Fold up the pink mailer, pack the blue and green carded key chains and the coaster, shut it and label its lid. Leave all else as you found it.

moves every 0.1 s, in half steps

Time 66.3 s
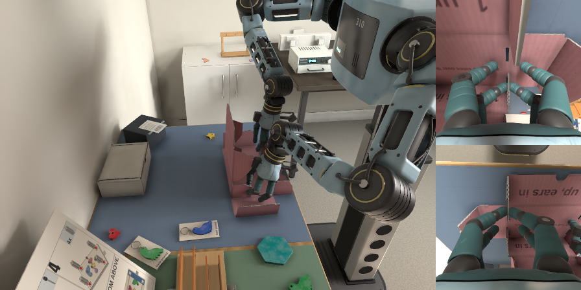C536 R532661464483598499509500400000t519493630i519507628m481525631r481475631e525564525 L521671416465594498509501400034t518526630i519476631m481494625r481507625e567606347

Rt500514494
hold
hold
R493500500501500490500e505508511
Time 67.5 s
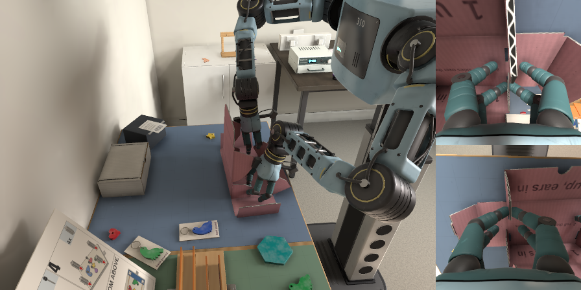C536 R523662463511599501509500400000t519496629i519510628m481525631r481475631e525567526 L521671416465594498509501400034t518525630i519475631m481494625r481507625e567605347

R460522499497500542500 L501514497
R465526500496500554500t499497501 L501508497499502494500
R473532498495500561500t499495502 L501502497500502488500
R479538496494500562500t498494502e506544499 L499490498499500479500
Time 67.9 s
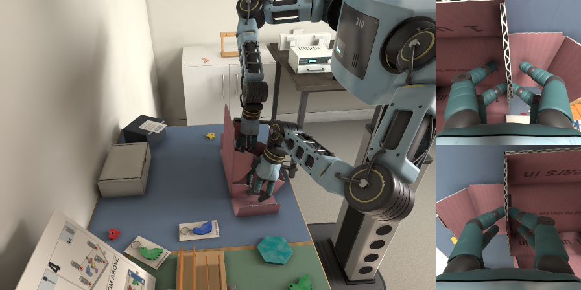C536 R516666463484599499509501400000t518490631i519505626m481525631r481475631e525567526 L521671416468595498509501400034t518525630i519475631m481493625r481507625e567605347

R485538495494500560500t499499501e510560497 L499482498499500472500
R491528496494500544500t499506499e509548499 L497482499500500477500
R498516497495500526500t501508498
R502504499t501506498 L503494501500500493500
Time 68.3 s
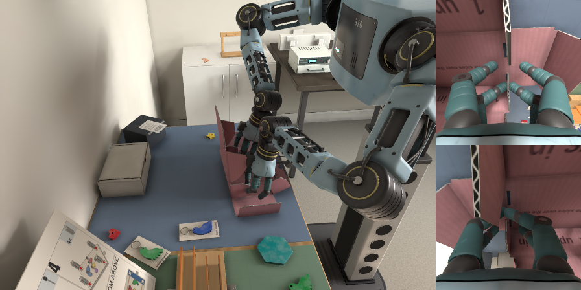C536 R514670462462593497509500400000t518491632i519501625m481525631r481475631e526574525 L520668415478598498509500400034t518525630i519475631m481493626r481507626e564604348

Rt501504498
hold
hold
R503478501501498497500t500487499i500521506m500497500r500503500 L503502501499498503500
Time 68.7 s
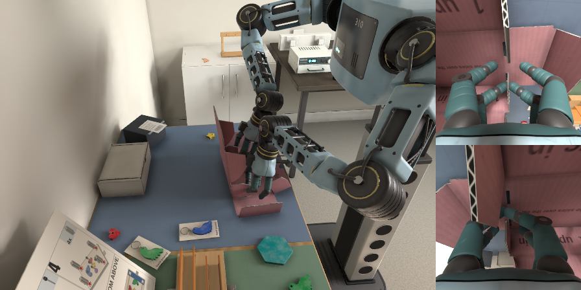C536 R514670462461592497509500400000t518491632i519501625m481525631r481475631e526575525 L521668415479598498509500400034t518525630i519475631m481493626r481507626e564604348

R504458502501494497500t500484499i500524506m500499500r500500499 L505506501500494507500
R504440502500492496500m500501500r500499500 L507510500501492509500
R507438503500492493500r500499500 L507512500501492509500
R509440504502494485500m500501500 L505512501499494510500
